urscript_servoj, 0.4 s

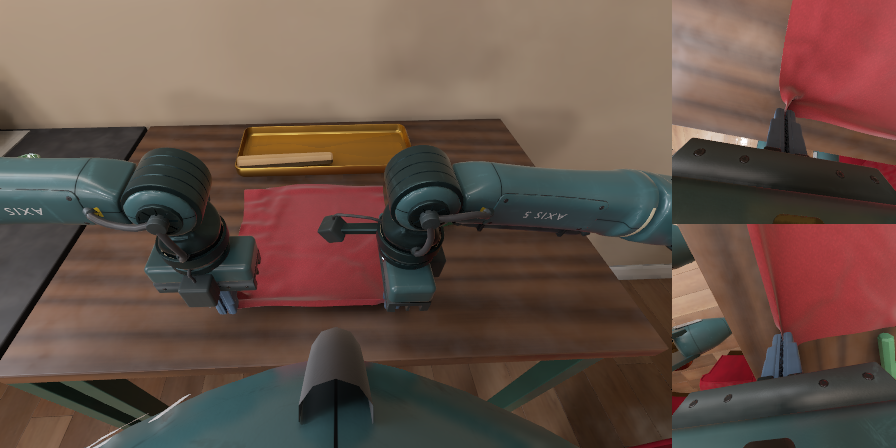R joints 74 32 -83 125 -103 97 -1, 332 -78 32, 2 0 -100, 100 3 2, 2. L joints 87 47 -97 132 -98 86 88, 321 149 36, 1 1 -100, 4 -100 -1, 2. Torso joints 330. Base. Head 0 48. Camera 108 0 436, 67 0 -74, 0 -100 0
servoj([1.2883, 0.5596, -1.4469, 2.1736, -1.8055, 1.6852, -0.0124]) # right
rq_move(250) # right
servoj([1.5257, 0.8223, -1.6846, 2.3065, -1.7066, 1.4933, 1.5315]) # left
rq_move(250) # left
set_torso([0.330])
set_base([0.000, 0.000, 0.0000])
set_head([-0.0002, 0.8375])

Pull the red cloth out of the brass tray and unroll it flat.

servoj([1.2445, 0.5584, -1.4823, 2.2299, -1.8341, 1.6812, 0.0496]) # right
rq_move(246) # right
servoj([1.4776, 0.8273, -1.7169, 2.3763, -1.7660, 1.4801, 1.6023]) # left
rq_move(243) # left
